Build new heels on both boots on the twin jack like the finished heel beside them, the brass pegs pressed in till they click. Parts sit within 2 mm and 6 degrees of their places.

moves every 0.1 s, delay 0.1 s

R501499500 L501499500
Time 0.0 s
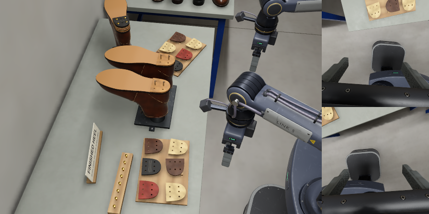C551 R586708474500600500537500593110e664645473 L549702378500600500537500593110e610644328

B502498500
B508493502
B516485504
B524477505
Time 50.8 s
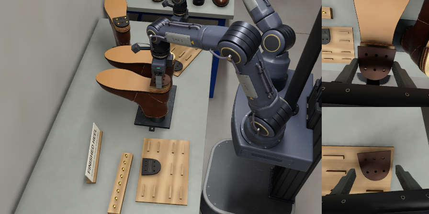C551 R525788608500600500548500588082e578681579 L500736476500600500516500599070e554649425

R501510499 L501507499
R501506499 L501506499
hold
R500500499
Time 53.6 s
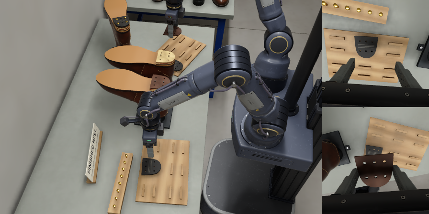C551 R514739552500600500526500596070e588654553 L491772418501600501506499600082e544656408

R490475439500494500500 L499538484499498501500
R490481437500495500500e485501483 L500525493
R491488438500495500500 L501515497
R493497449499496500500 L501507500500500500500
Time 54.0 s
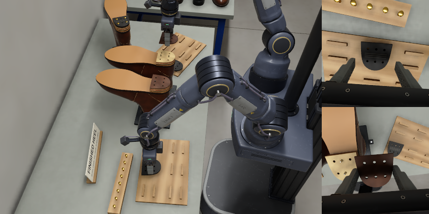C551 R508731525500600501518499598070e582653545 L490784414500600500504500600082e537662407

R495504461
R497508475499499500500
R499509487
R500506496500499500500
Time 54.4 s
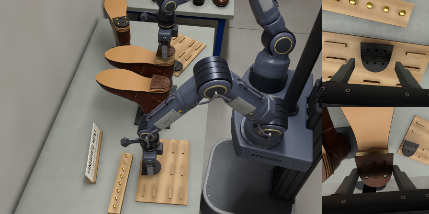C551 R506734513500600500516500599070e577655540 L491785414500600500504500600082e536663408

hold
hold
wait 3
R502500502 L501499501
hold
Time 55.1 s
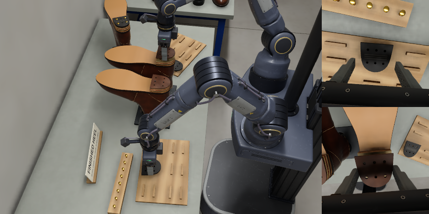C551 R506734512500600500515500599070e577655540 L491785414500600500504500600082e536663408

L501499501
hold
hold
R501502500500500501500 L500506500
R501506500 L500512500
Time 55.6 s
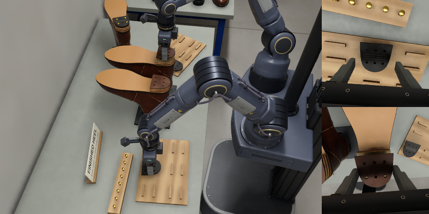C551 R506734513500600500515500599070e577655540 L490785414500600500504500600082e535663408

R501508500 L500515500
R501509500 L500514500
R501507500 L501510500
R502505501 L501506500
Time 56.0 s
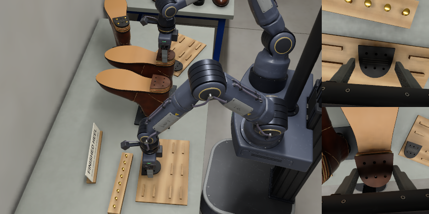C551 R506738513499600500515500599070e576655540 L490792414501600500504500600082e532667408

R502503501
hold
hold
R501501501500501499512 L500500501500500501481
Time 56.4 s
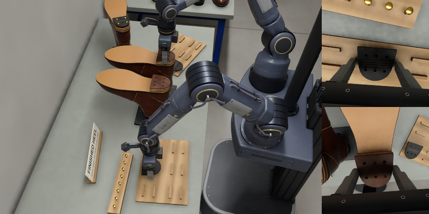C551 R506739513499600500515500599070e576655540 L490793414500600500504500600082e531667408

hold
R501501501500500500500
hold
R502500500
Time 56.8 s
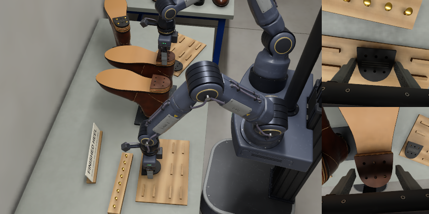C551 R506739513500600500516500599082e576656540 L490793414500600500504500600071e531667408

hold
R501496500 L501496500
R501491500 L501491500
R503484506500501500500 L502483502500500500490
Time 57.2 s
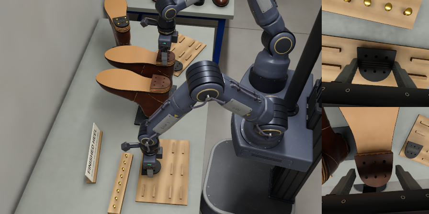C551 R506738513500600500516500599082e576655540 L490792414500600500504500600070e532666408

R505478516500502500500 L502475506500501500500
R509479530500504500500 L503464513
R513484546500506500500 L504453521500501500500
R515498553500507500500 L504448527500502500500
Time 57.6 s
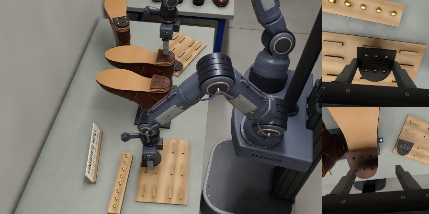C551 R510730525500600500521500598082e584652545 L491777419499600500505500600070e541658409

R514517552500508500500 L504446530500503500500
R512534544500509500500 L505448531
R510545536500509500500 L505449532500502499500
R509552529500510500500 L505451535500503499500
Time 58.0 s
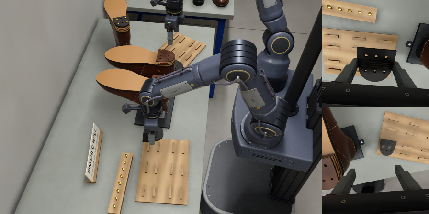C551 R515743545500600500534500594082e588653551 L493754433500600500509500600070e554650411

R507556522500510500500 L505453537500503500500
R505557516500509501500 L506457541500503500500
R504559513501508501500 L507460545
R504554510501507500500e474521509 L508469550500502500500
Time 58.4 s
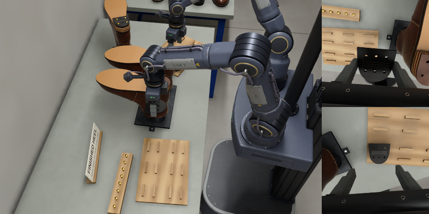C551 R518768553500600500547500588082e579660555 L496735450500600500512500599070e559647413

R503545506500505500500 L508481555500503500500
R502533504500504500500 L508493552
R501521502 L507504541
R501511499500501501500 L505510527501501500500
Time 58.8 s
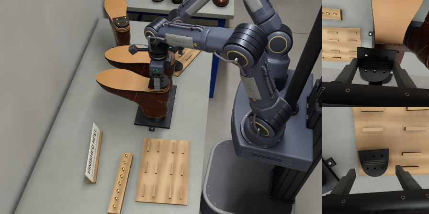C551 R519784555500600500552500585082e571667557 L500731472500600499515501599070e556647423

L503511515
L502508506
R500498500
hold
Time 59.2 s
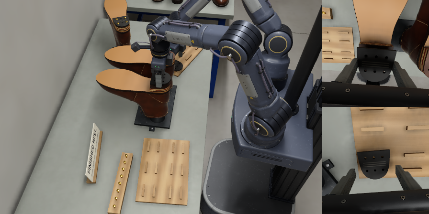C551 R519785555500600500552500585082e571667557 L500734476500600500516500599070e555648426

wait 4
R500499498 L500500498
hold
hold
hold
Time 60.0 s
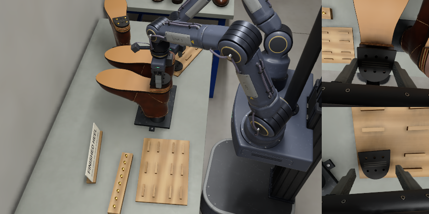C551 R518785554499600500552500585082e571667557 L500735476500600500516500599070e555648425

R501507500 L501503500
R500514500500500499500 L501506500
R500516500 L500507500
R501514500 L500506499
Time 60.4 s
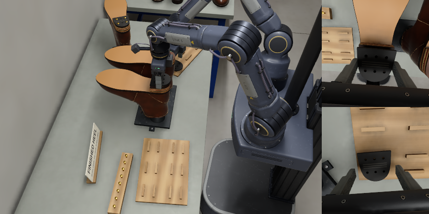C551 R518789554500600500552500585082e568670557 L500736476500600500516500599070e554649426

R501510499 L501505499
R501506499 L501503499
hold
L501502500
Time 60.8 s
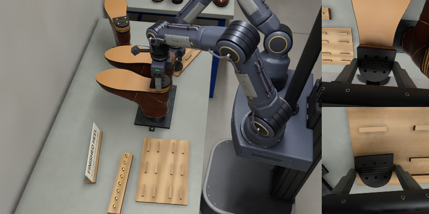C551 R518793554500600500552500585082e566672557 L500738476500600500516500599070e553649426

hold
hold
R500499500500500500481 L501502499500500500512
hold
hold
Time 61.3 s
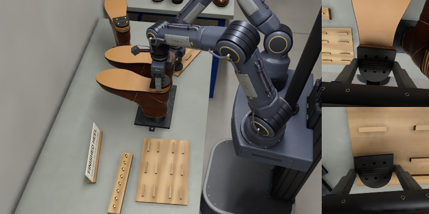C551 R518793554500600500552500585081e566672558 L500738476500600500516500599080e553649426

hold
R501499499 L502499500
L502499500
R501496499 L501496500
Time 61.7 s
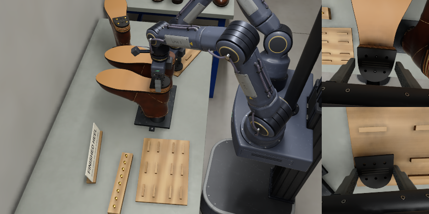C551 R518793554500600500552500585070e566672557 L500739476500600500516500599082e553649426

R501491500500500500490 L501491499
R500482498 L498487494
R500472496500498501500 L491483484
R499459493500496500500 L481483469500500500460
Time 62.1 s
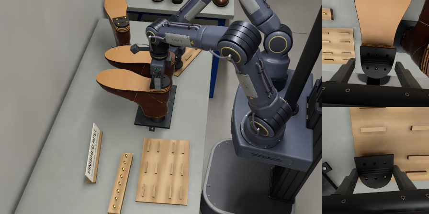C551 R518786554500600500551500586070e570668557 L498733473500600500516500599082e554648424

R498447490500494500500 L472484455500500500460
R497439487500492500500 L467496447500500500460
R497436485500491500500 L467513446500499500460
R496439483500491499500 L471532453500500500461
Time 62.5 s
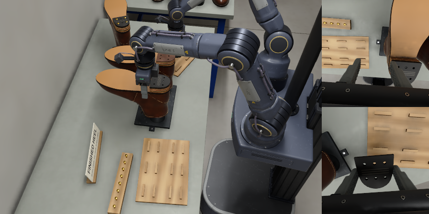C551 R517761548500600500542500591070e581657553 L484733452500600500515500599045e551650418

R496440481500491499500 L474545459
R495441477500490500500 L477552464
R493444471500490500500 L480555467
R490457461500491500500 L482557469
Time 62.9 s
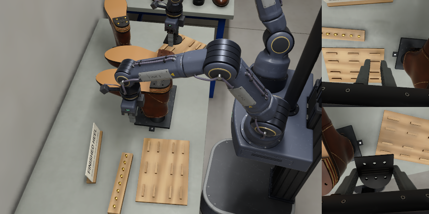C551 R514735539500600500528500596070e588652549 L473754436501600500516500599021e539658416

R488480450500492500500 L483559472
R488499449500493500500 L486553478
R489507456500495500500 L491543484
R493509467500496500500 L495531491
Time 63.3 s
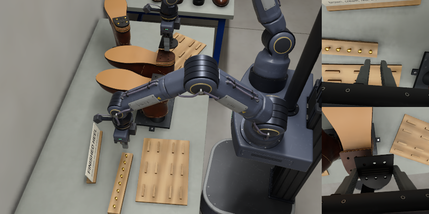C551 R508732518501600500518499598070e580653542 L466777426501600500516499599021e527670415

R496508480e487507495 L498520496
R499505491 L500511499
R500502498
hold
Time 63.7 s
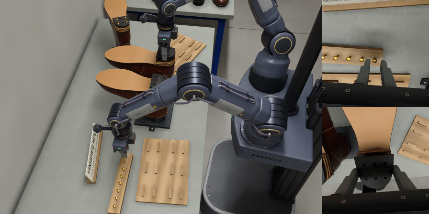C551 R506734512500600500516499599070e577655540 L466784425500600500516500599021e524674415

hold
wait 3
R502499501 L501499501
L501499502
R502500501
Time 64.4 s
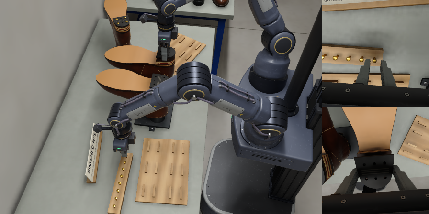C551 R506734513500600500516500599070e577655540 L466784425500600500516500599021e525674415

hold
hold
R500503500499499501500 L501507498499500500500
R500506500 L502515497
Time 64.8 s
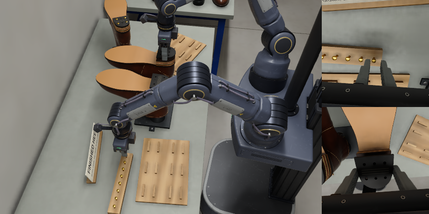C551 R506735513500600500515500599070e577655540 L466785425500600500516500599021e524674415

R500508501 L502514498
R501507501 L501507499
R501505500
R501503500
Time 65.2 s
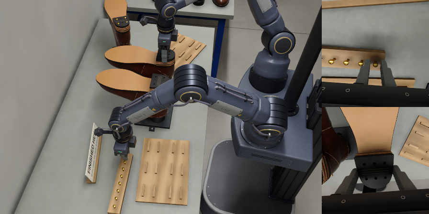C551 R506738513500600500515501599070e576655541 L466789425500600499516500599021e522677415

hold
hold
R501502501500499500512 L501499500500500500480
hold
hold
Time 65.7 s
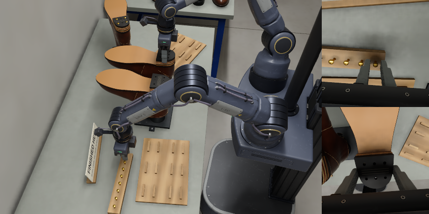C551 R506738513499600500514500599070e576655541 L466789425500600500516500599021e522677415

L501499501
hold
hold
R502496500 L501496500
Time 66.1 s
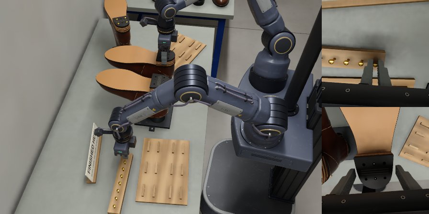C551 R506739513500600500514500599082e576656541 L466789425500600499516500599009e522677415

R502491500 L501491500
R504486506500501500500 L501482501
R509483517 L502472501
R516482533500502500500 L507459507
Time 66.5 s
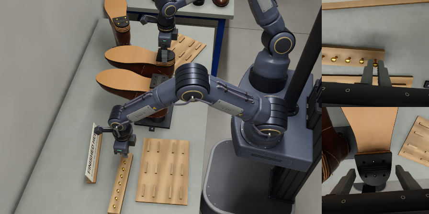C551 R507735515500600500515500599082e579654542 L466784425500600500516500599009e525673415

R523483547500502500500 L515448519
R527485555500503500500 L521443528
R528487558500504500500 L524443532
R528488557500504500500 L525445533
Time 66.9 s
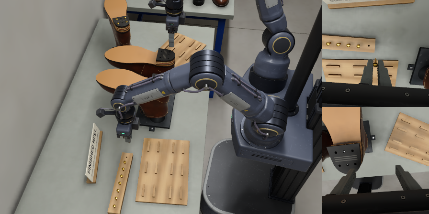C551 R517728535499600500519500598082e594650549 L472762433500600499516501599009e539659416

R527488556500504500500 L526446533
R527488556500504500500 L526447532
R527488557500503499500 L526447534
R525494551501503499500 L529453537
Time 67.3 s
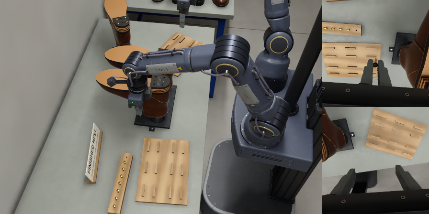C551 R529723559499600499525501597082e607648552 L484738447500600499516501599009e552650417

R519503541501502500500 L533462542
R513509526500501500500 L532477540
R507512513500501500500 L528492536
R503509503 L520504525
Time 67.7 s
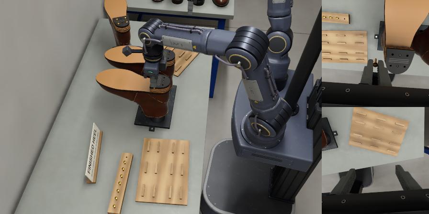C551 R537725575500600499527501596082e610648554 L498724464500600499516501599009e559647419

R501504500 L513508515
L506506507
hold
L501500500
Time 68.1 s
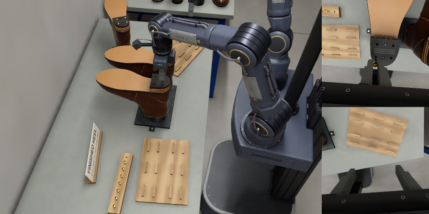C551 R537727575500600499527501596082e610648554 L502727470500600499516501599009e559646421

hold
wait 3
R500499498 L501500498
hold
hold
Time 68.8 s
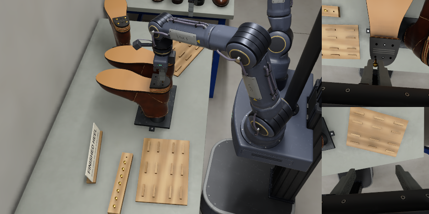C551 R537726575500600499527501596082e610648554 L502727470500600499516501599009e559646421

R501499499
hold
L501500499
L500503499
L500507499501500501500
L500509499
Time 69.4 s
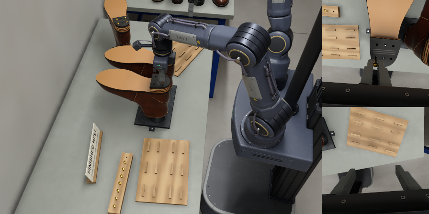C551 R537726575500600499527501596082e610648554 L502729470500600500516500599009e559647421

L501508499
L501505499
hold
hold
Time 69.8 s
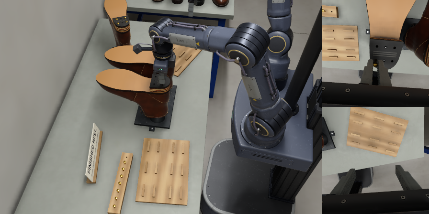C551 R537726575500600499527501596082e610648554 L502731470499600500516500599009e558647421

hold
L501504500
L501508500500500500511
L501506499
L501503499
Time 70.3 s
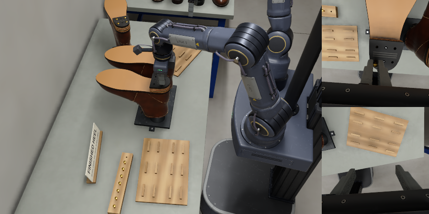C551 R537726575500600499527501596082e610648554 L502733470499600500516500599009e558647421

hold
hold
hold
L501498499
L501494499
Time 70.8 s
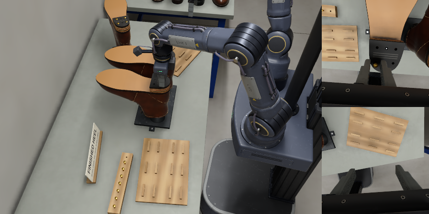C551 R537726575500600499527501596082e610648554 L502734470500600500516500599020e558647421

L501491497
L500493492
L499499488
L500511491
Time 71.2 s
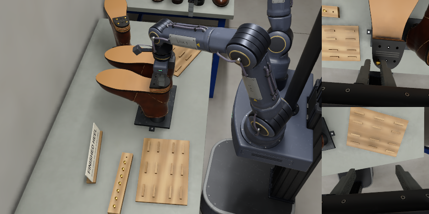C551 R537726575500600499527501596082e610648554 L502732467499600500516500599020e559647419

L501519496
L501519499
L500514498
L500501497
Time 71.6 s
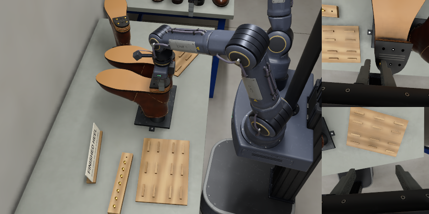C551 R537726575499600499527501596082e610648554 L502736467499600501516499599020e558647420

L498492494
L491490485
L485494476
L478506466
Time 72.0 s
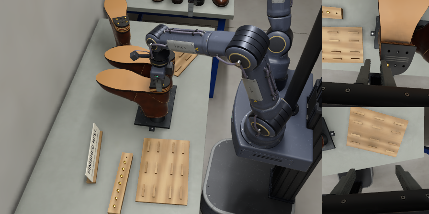C551 R537726575500600499527501596082e610648554 L498733461500600500516500599020e558647418

L472518459
L472529459
L474537461
L475541463
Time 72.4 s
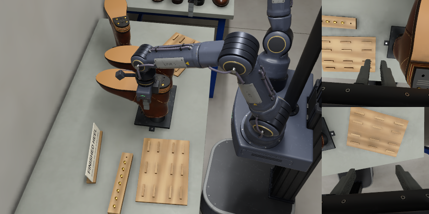C551 R537726575500600499527501596082e610648554 L485745444500600500516500599020e549651416

L476541464
L475542463
L475540464
L476540465
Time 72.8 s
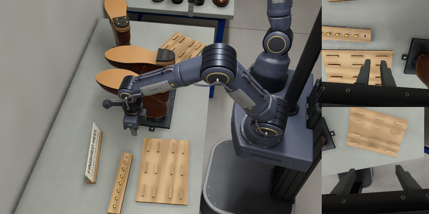C551 R537726575500600499527501596082e610648554 L473763429500600500516500599020e537661414

L478541466
L483536475
L489530483
L495521491
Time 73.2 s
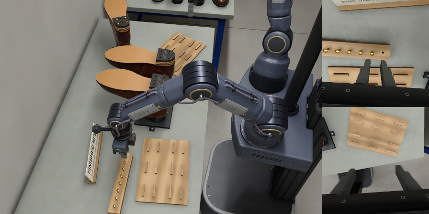C551 R537726575500600499527501596082e610648554 L465780418500600500516500599020e526672411

L499514496
L501506500
L501501500
hold
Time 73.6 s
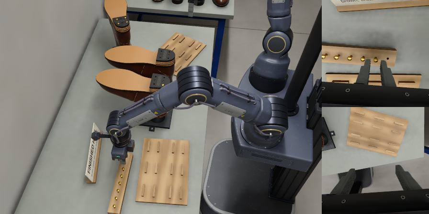C551 R537726575500600499527501596082e610648554 L465784417500600500516500599020e525674411

hold
L500508500
L500515501500500499500
L501513501
L501506500500500500480
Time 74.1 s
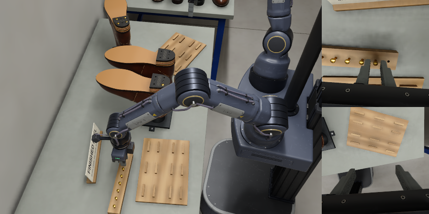C551 R537726575500600499527501596082e610648554 L464788417501600500516500599020e523677411

hold
hold
hold
hold
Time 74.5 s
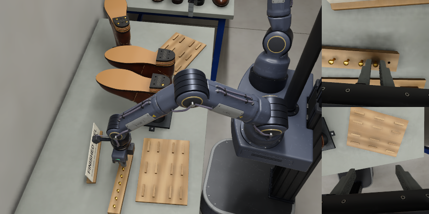C551 R537726575500600499527501596082e610648554 L465789417500600500516500599009e522677411

hold
hold
L501494500
L501487500
L501476500
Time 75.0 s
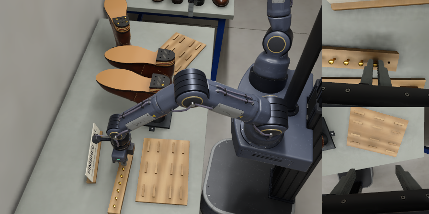C551 R537726575500600499527501596082e610648554 L465787417500600500516500599009e523676411

L503466503
L510456515
L518449529
L522447537
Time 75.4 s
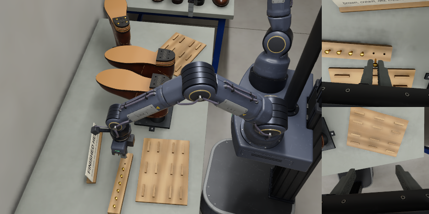C551 R537726575500600499527501596082e610648554 L467772422500600500516500599009e532665413

L523449539
L524450539
L524451539
L524450539
